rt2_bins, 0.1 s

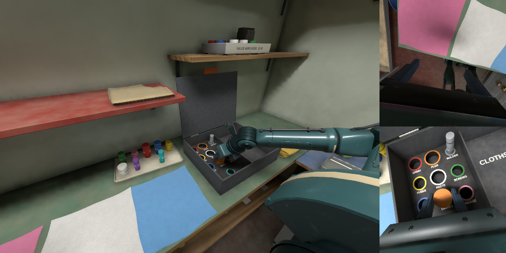R 431 -429 67, 56 -8 -82, -14 -99 0, 41. L 330 269 210, 0 0 -100, 0 -100 0, 110. Base. Head -33 30. Camera 105 -49 496, 73 -47 -50, -55 -84 0

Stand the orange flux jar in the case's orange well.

0 128 128 130 128 128 128 172 128 128 128 128 128 128 0 128 128 128 128 128
